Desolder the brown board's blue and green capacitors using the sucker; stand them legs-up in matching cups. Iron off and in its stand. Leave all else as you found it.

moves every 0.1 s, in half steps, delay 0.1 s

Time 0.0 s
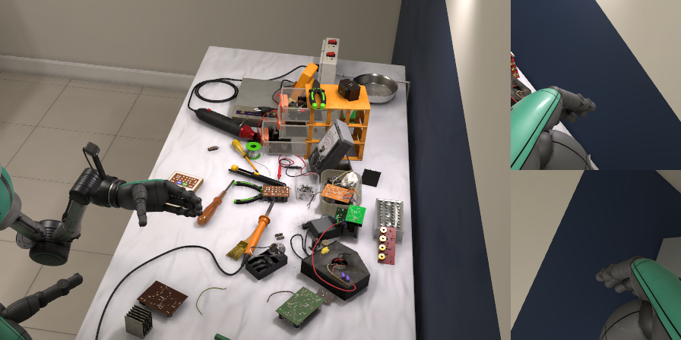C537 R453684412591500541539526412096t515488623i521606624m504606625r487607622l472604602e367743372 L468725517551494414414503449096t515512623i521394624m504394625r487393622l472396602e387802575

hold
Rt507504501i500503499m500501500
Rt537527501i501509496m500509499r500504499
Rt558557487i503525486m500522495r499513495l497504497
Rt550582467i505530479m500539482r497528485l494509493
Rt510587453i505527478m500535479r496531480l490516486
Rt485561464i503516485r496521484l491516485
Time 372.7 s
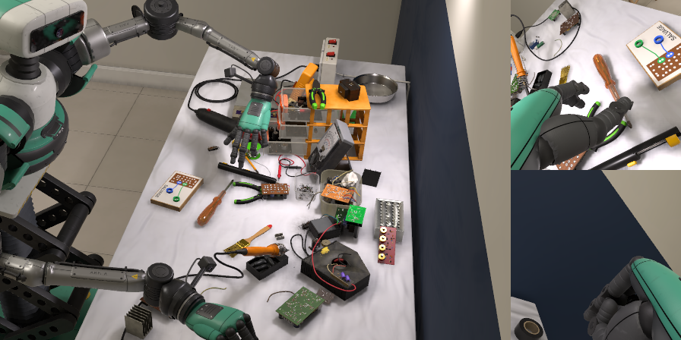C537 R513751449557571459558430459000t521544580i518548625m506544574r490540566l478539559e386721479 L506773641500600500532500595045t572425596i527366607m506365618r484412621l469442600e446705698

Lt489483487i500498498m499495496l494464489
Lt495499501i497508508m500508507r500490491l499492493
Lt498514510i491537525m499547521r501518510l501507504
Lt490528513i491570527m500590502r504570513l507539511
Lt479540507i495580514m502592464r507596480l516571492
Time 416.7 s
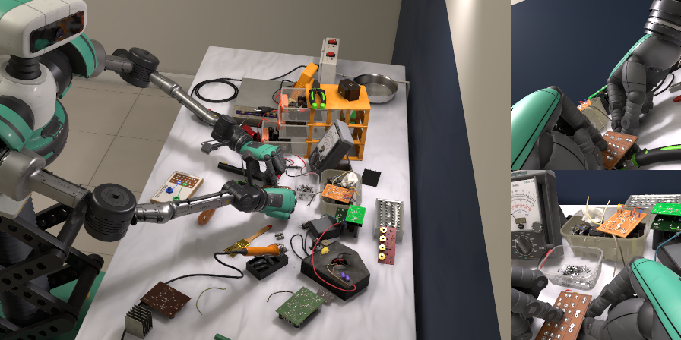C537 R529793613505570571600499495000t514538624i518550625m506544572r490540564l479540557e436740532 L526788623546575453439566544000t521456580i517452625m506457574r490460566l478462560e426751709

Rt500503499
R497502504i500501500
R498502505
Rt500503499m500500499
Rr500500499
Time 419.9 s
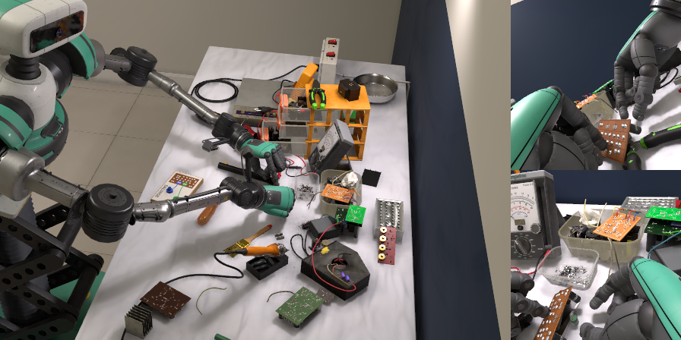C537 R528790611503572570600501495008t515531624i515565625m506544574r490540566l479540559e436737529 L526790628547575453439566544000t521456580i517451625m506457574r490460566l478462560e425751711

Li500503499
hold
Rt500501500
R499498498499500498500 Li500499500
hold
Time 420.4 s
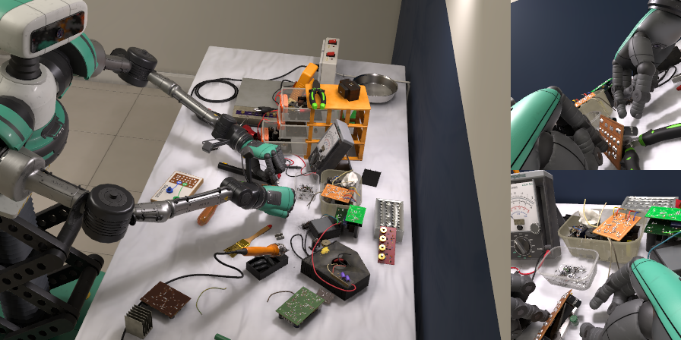C537 R528790611503572570600501494008t515531624i515565625m506544574r490540566l479540559e436737529 L526791628546575453439566544000t521456580i517454624m506457574r490460566l478462560e425751711

hold
hold
R499500503
R497504508498506501500e504492505 L501496502
R495508513498512501500e505490506 L500492504
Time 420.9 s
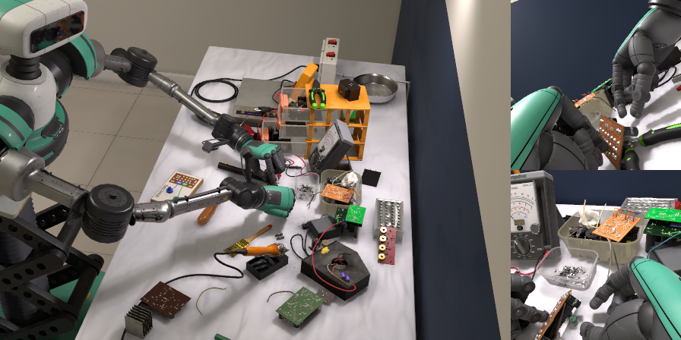C537 R528790611504572569600500494007t515532624i515565625m506544574r490540566l479540559e436737529 L526791627546575453439566544000t521456580i518455624m506457574r490460566l478462560e425751711

R495508518500514500500e502500508
R497506517500512500500e500510509 L499498503
R498506514500508500500e501510511 L500500500
R499506512
R500504509
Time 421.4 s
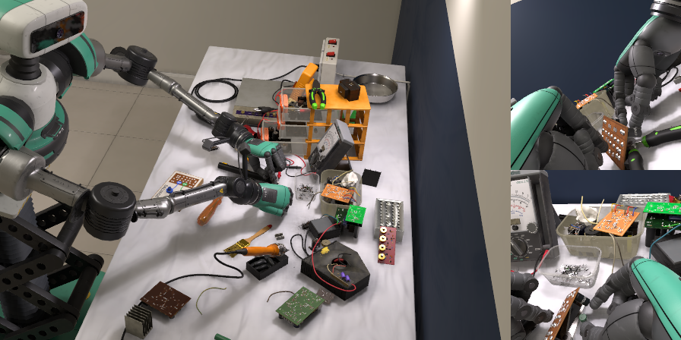C537 R528792615510572568599501485007t515532624i515565625m506544574r490540566l479540559e436737531 L526790628546575453439566544000t521456580i518455624m506457574r490460566l478462560e425750711

R500504509
R503502510
R503502510
hold
hold
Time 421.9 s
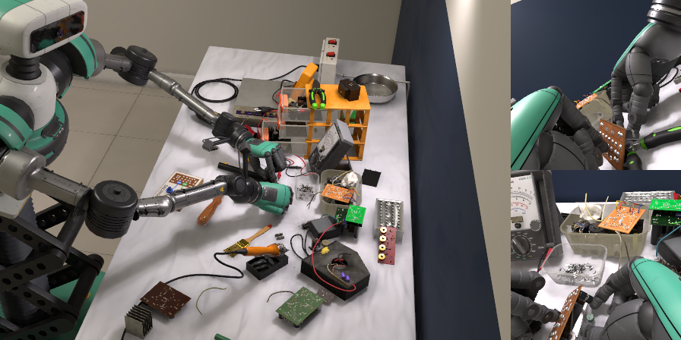C537 R528793617510572568599501484007t515532624i515565625m506544574r490540566l479540559e437738533 L526790628546575453439566544000t521456580i518455624m506457574r490460566l478462560e425750711

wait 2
R499500498
Rt500499501
R499498498
Rt500502500i500498500r500500499
Rt500505499i501495499m500500497r500500497l500500498
R499500498t500500499i500499500m500500501r500499500l500499500
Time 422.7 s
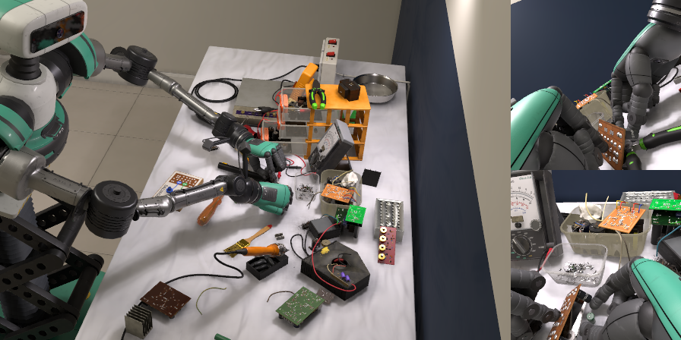C537 R528793617510572568599501484006t515533625i515564626m506544574r490540566l479540559e437738533 L526790628546575453439566544000t521456580i518455624m506457574r490460566l478462560e425750711

Rt500498500m500500501r500500501
Ri500501501l500500501
hold
Rt500502500i500498500
Rt499505500i500494500
Ri500494500
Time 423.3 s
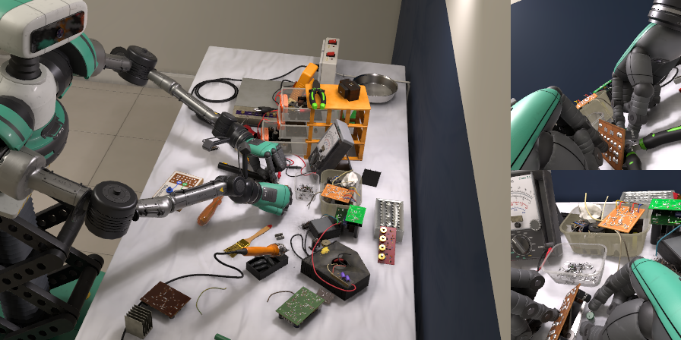C537 R528793617510572568599501484003t515534624i516561626m506544574r490540566l479539559e437738533 L526790628546575453439566544000t521456580i518455624m506457574r490460566l478462560e425750711

Rt500504500i501494500
Rt500501500i501495500
Rt500504499i501493498m500500499r500500499
Rt500505498m500500497r500500497l500500497
Ri500496497
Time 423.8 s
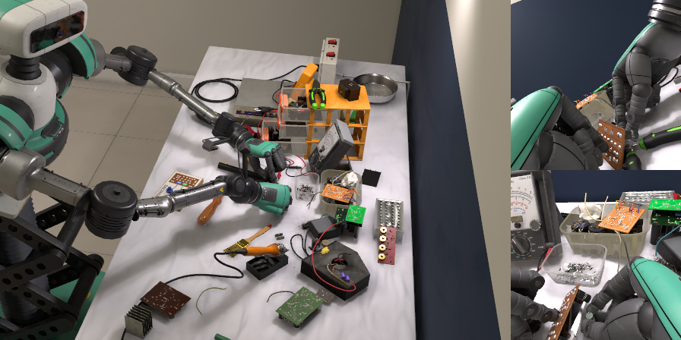C537 R528793617510572568599501484000t515536625i516556626m506544574r490540566l479539559e437738533 L526790628546575453439566544000t521456580i518455624m506457574r490460566l478462560e425750711

Rt500504498i500496498m500500497r500500497
Rm500500497r500501498l501501498
Rm500500497r500501498
hold
hold
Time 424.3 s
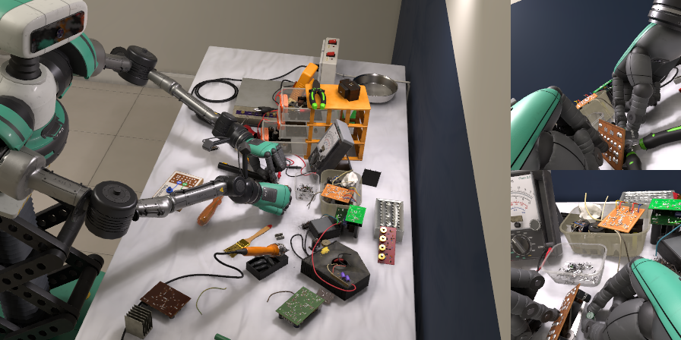C537 R528793617510572568599501484000t515536624i516556626m506544569r490541561l479540555e437738533 L526790628546575453439566544000t521456580i518455624m506457574r490460566l478462560e425750711

R497496495
R498492486
R496484478
R495476476
R496470473
R495470476
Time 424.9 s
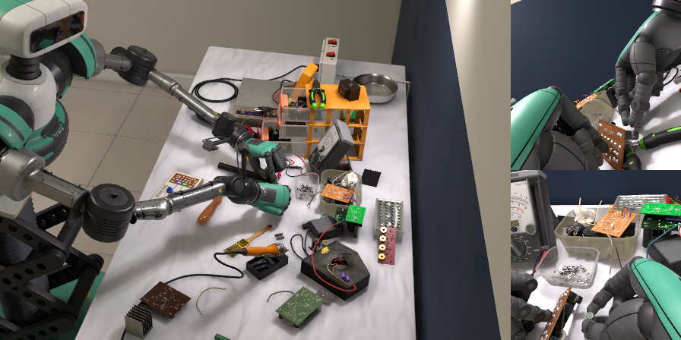C537 R527790613511572568599500484000t515536624i516556626m506544568r490541561l479540555e436737528 L526790628546575453439566544000t521456580i518455624m506457574r490460566l478462560e425750711

R496480487t502505499r500500499
R499492494
R500498500
hold
R496498500
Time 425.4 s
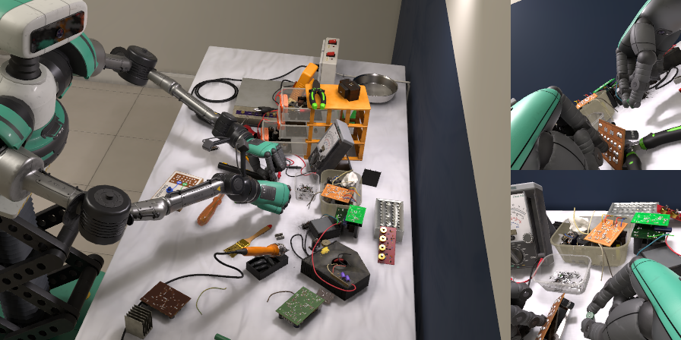C537 R527786609510572568599501484000t516536624i516557626m506544568r490541561l479540555e435735525 L526790628546575453439566544000t521456580i518455624m506457574r490460566l478462560e425750711

R473488495 L499496494
R448480489e479494452 L499496489
R434474487502498499500e475492443 L498496486i499497501
R430474489502496499500 L498496487
R427482491500490500500 L499498489i499497501
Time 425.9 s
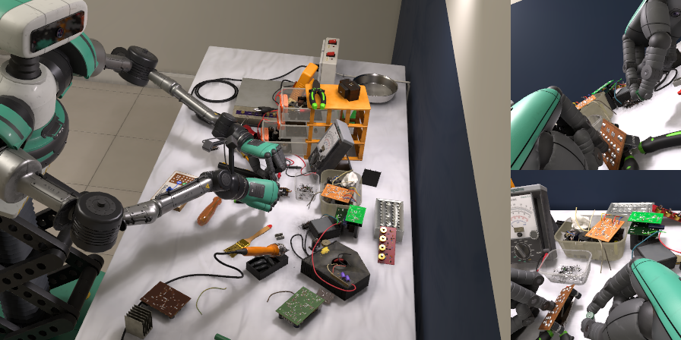C537 R518783608511572568599500484000t516536624i516557626m506544568r490541561l479540555e431734517 L526789626546575453439566544000t521456580i518454624m506457574r490460566l478462560e425750711

R425486492501484502500 L500498491i499497501
R423492493501478502500i501495499 L500498491
R421496493500474500500t500505499m500500499l500500499e473476458 L499496489
R421498493500472500500i501494498r500501499 L500490491i500499500
R422496495501472502500m500500498 L498478492
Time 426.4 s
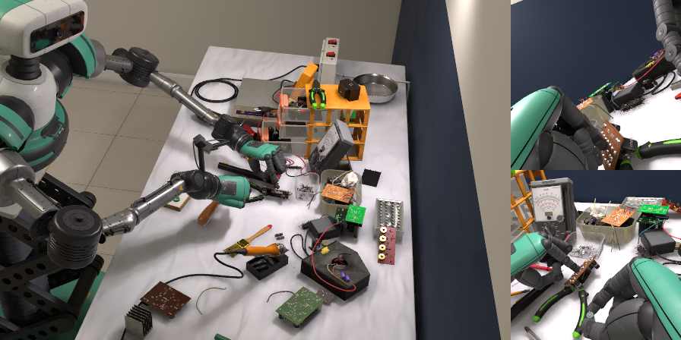C537 R498780606501572569600500498000t516536624i516557626m506544568r490541561l479540555e424732504 L526789624546575453439566544000t521456580i517451625m506457574r490460566l478462560e426750710

R420498496501472502500r499501499 L496456497i500501500
R420498494500472500500 L490438503499504503500i500502500
R421498493500472500500e476466474 L468440511500512509500
R424498494500474500500e481464478 L443454521499520516500i500501500
R429502496500474500500t502506498r500500499l500500499e482472482 L426470531498526523500
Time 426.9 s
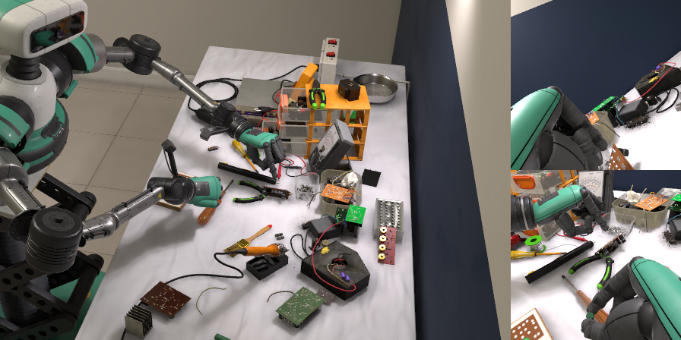C537 R475779603483572567597500525000t515536624i516556626m506544566r490542560l479540554e415723494 L521777624541577450439563548000t521456580i517454624m506457574r490460566l478462560e427733717

R435512498501476502500e487482486 L420486536498530528500
R459524498501484502500 L417490540498530528500
R482536500t501504499i501496499 L414494539498530528500
R496526500l501500501 L415492535498530528500
R498510501m500500501r500500501 L416492534499532529500e459490522
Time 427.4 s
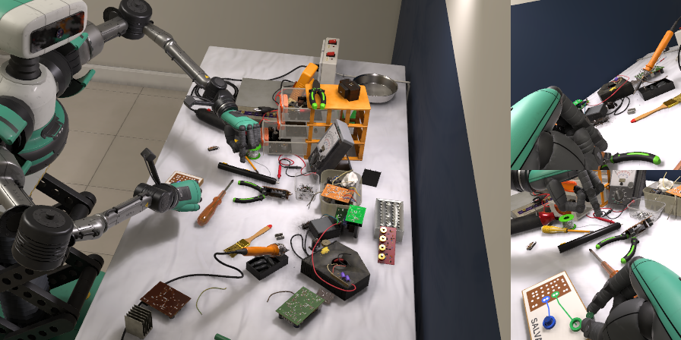C537 R464784603474572565593500537000t516536624i516556626m506544566r490542559l478540553e414723493 L501773632513580442439553559000t521455580i517452624m506457574r490460566l478462560e421717723

L415492532499532529500e460504519
Rr500500501 L418494533500530527500e463512516
L446494522500520518500
L476500509
R500500500 L496500502
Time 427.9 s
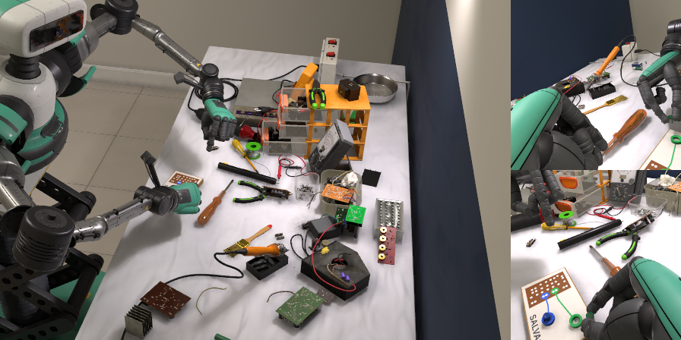C537 R464785603473572565593501537000t516536624i517557626m506544567r490542560l479540554e414723493 L480771639483578440445542572000t521455580i517452624m506457574r490460566l478462560e411717728

hold
L500500500500502500500
hold
R498500505
R494504516
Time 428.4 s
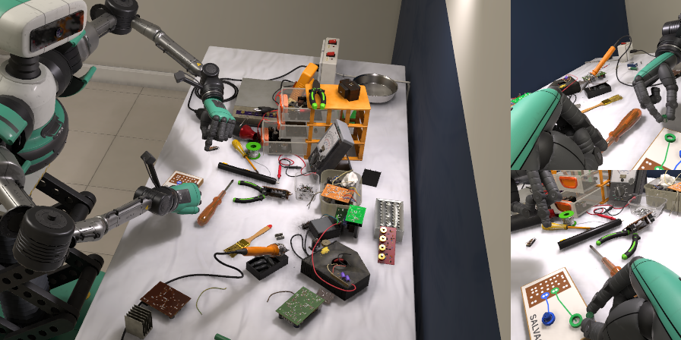C537 R464785603473572565593501537000t516536624i517557626m506544567r490542560l479540554e414723493 L480771639481578441446542573000t521455580i517452624m506457574r490460566l478462560e412717728

R492508524
R491510527
R493508523
R495510513
R498508505
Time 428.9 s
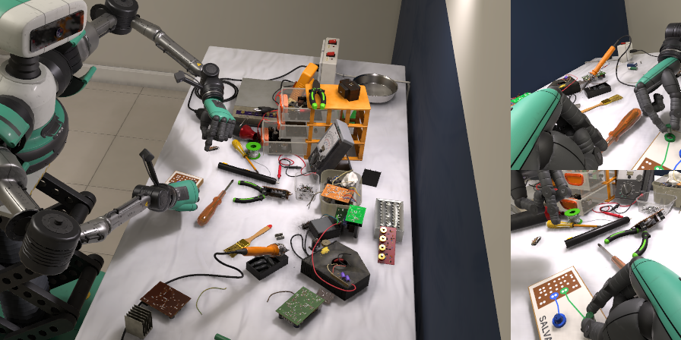C537 R462787609473572565593501538000t516536624i517557626m506544567r490542560l479540554e416728496 L480771639481578441446542573000t521455580i517452624m506457574r490460566l478462560e412717728

hold
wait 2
R500500500
R500502500
R500504500
R500504500
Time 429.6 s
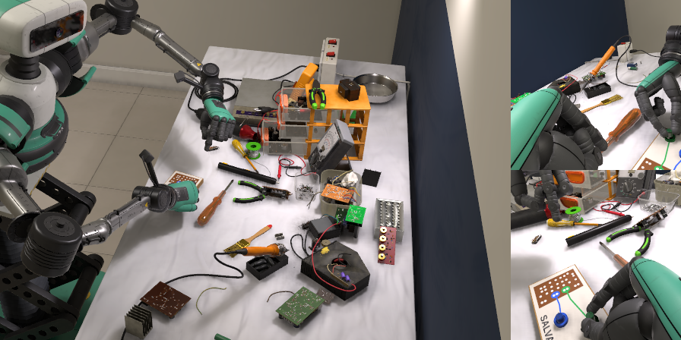C537 R462788609473572565593501537000t516536624i517557626m506544567r490542560l479540554e416729496 L480771639481578441446542573000t521455580i517452624m506457574r490460566l478462560e412717728

R500504500
hold
R498502501
hold
hold
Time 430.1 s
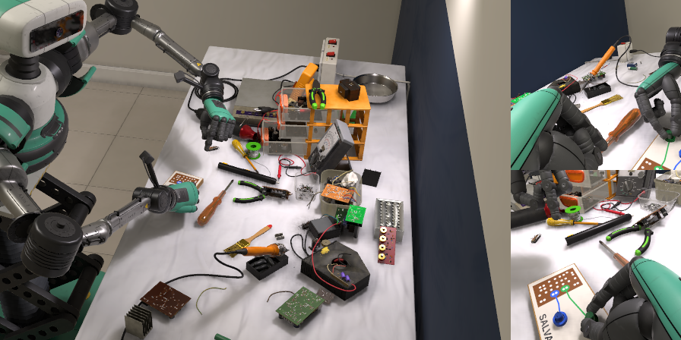C537 R462789609473572565593501537000t516536624i517557626m506544567r490542560l479540554e416730496 L480771639481578441446542573000t521455580i517452624m506457574r490460566l478462560e412717728

hold
Rt501502499i500498499
Rt501500500i500499500
Rt500499500i500501500
Rt500498500i500502500
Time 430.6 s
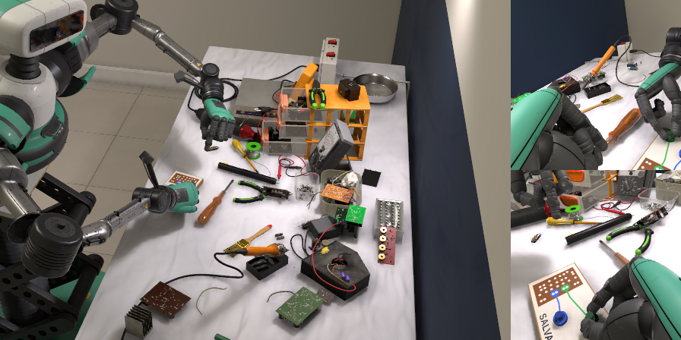C537 R462789609473572565593501537000t516536624i516557626m506544567r490542560l479540554e416730496 L480771639481578441446542573000t521455580i517452624m506457574r490460566l478462560e412717728

Rt500498500i500502500
Rt500497500i500503500
Ri499504500m500500502r500500502l500500502
Rt499498500m500499503r500499503l500499503
Rm500499504r500499504l500499504
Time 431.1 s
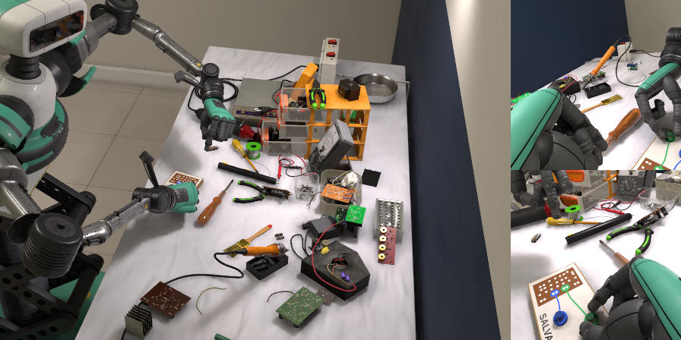C537 R462789609473572565593501537006t516532624i516561626m506544569r490541561l479540555e416730496 L480771639481578441446542573000t521455580i517452624m506457574r490460566l478462560e412717728

Rm500499503r500499503
Rm500500502r500500502
Rm500500502r500500502l501500501
hold
Rm500501502
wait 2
R502488495
R504466489
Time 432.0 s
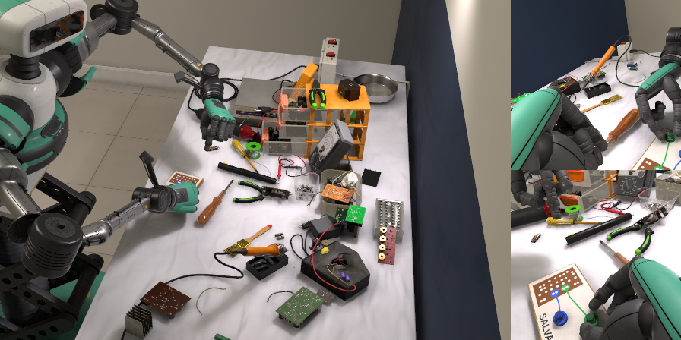C537 R462789609473572565593501537007t515531624i516563626m507544574r490540566l479539559e416730496 L480771639481578441446542573000t521455580i517452624m506457574r490460566l478462560e412717728

R506450484
R506446484
R503458488e496466491
R502480495
hold
